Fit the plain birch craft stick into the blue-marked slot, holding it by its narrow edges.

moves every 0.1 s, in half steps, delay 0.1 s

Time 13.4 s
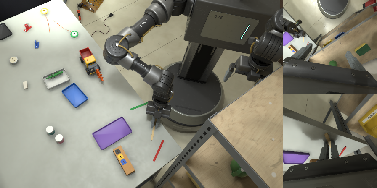C562 R536797361489586451598501480009e489717413 L608704372500600500598500480110e663625419

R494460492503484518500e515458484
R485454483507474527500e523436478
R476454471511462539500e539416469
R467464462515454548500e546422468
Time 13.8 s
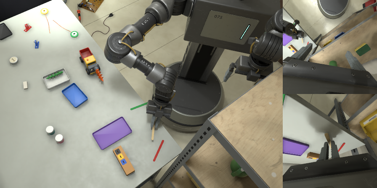C562 R534790358484586452599517496010e493706410 L608704372500600500598500480110e663625419

R464468457517450554500e549440469
R462472456517450554500e552446472
R462468451517450554500e557442473
R462468451517450554500
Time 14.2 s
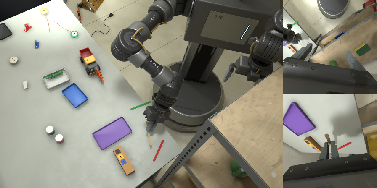C562 R527784349469583454583548530009e503694404 L608704372500600500598500480110e663626419

R462468451517450554500
R463474453517450554500
R462474451522452553500
R464476454529454553500
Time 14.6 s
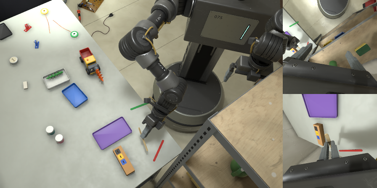C562 R520779340456576452547565560009e510690401 L608704372500600500598500480110e663626419

R465478456533456552500
R466480460538460552500
R465480459539460553500
R466480458541462552500
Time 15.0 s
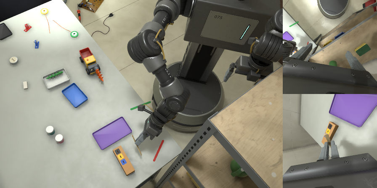C562 R513775332444570456505557582009e520689397 L608704372500600500598500480110e663626419

R465482456541462552500
R465482456541462552500e546522478
R465482456539462553500e539528482
R466484458538462552500e524536485
